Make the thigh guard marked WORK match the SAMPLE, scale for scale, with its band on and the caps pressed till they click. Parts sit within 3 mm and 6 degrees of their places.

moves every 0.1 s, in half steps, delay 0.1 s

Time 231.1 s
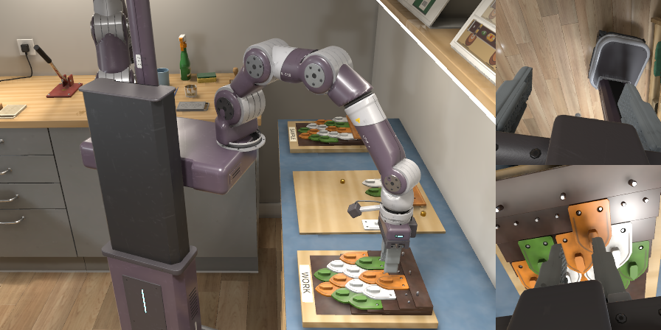C528 R576691482500600500497500400031e539586513 L388648679499600501592501462094e397548627

R515494607
R515498607
R514500606501502499500
R514500606
R514498606
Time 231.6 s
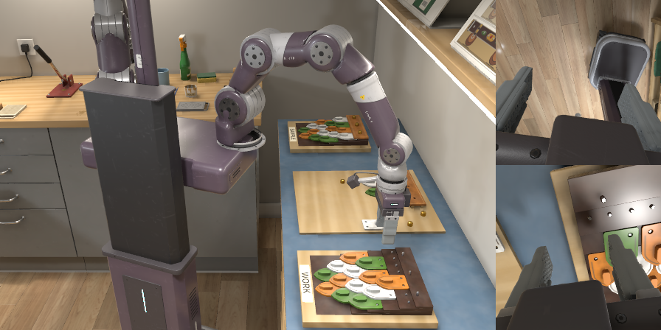C528 R580690510500600500496500400062e542578528 L388648680499600501592501461094e397548627

R515498604501500501500
R516498606
R515500604
R515500604
R515500604
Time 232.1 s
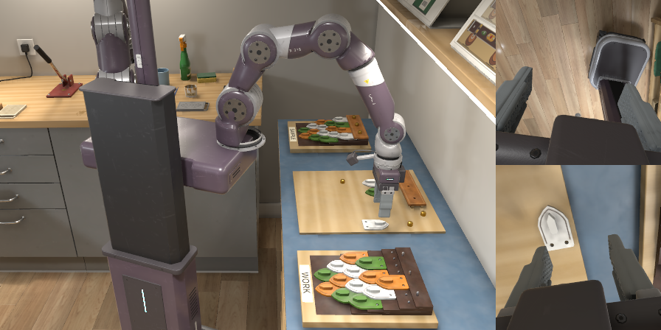C528 R585690538500600499496499400062e545576544 L388648680499600501592501461094e397548627

R514498606
R514498606
R515500604503502500500
R518500604
R518500604
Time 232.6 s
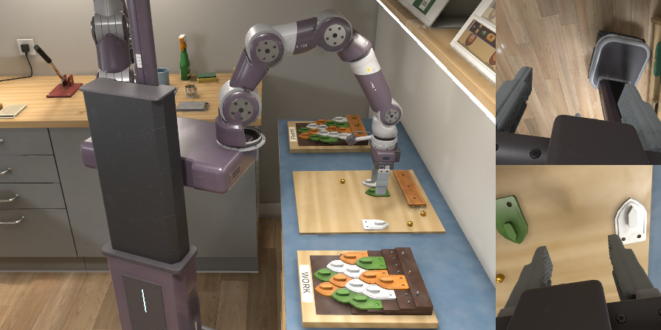C528 R589690569499600500495500400062e548577564 L388648680499600501592501461094e397548627

R515508604501500499500
R513518594
R509534561
R504544525
R500530506
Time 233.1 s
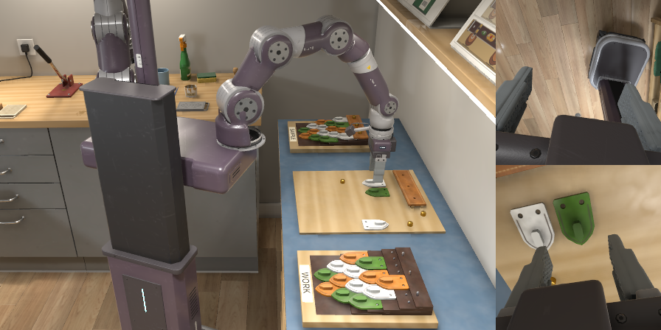C528 R592695589500600499495499400062e550583575 L388648680499600500592501461094e397548627

R499510499
hold
hold
hold
hold
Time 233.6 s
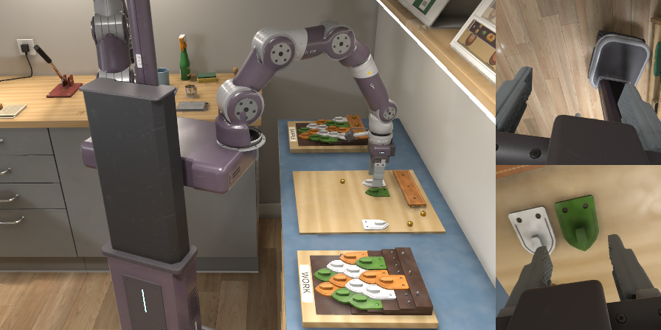C528 R592698589500600500495500400062e551586576 L388648680499600501592501462094e397548627

R500498497
hold
hold
hold
R498514496500496500468
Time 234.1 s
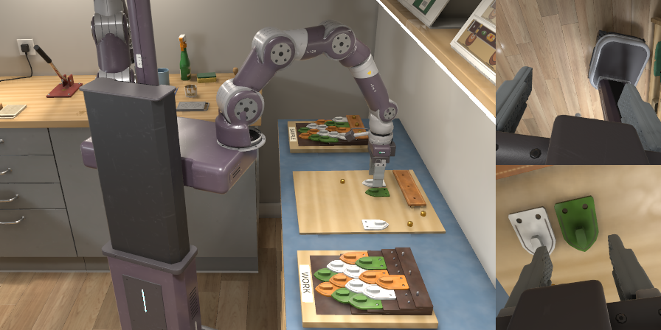C528 R592698589500600500495500400062e551586576 L388648680499600501592501462094e397548627

R501532493500494500500
R500536494
R500532497
R499524499
R497514497
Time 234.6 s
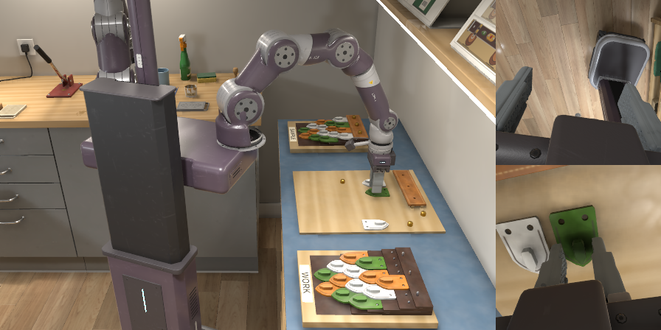C528 R593707588500600500498500400030e554593576 L388648680499600501592501461094e397548627

R496504499
hold
R499498499
R499498499500500500470
hold
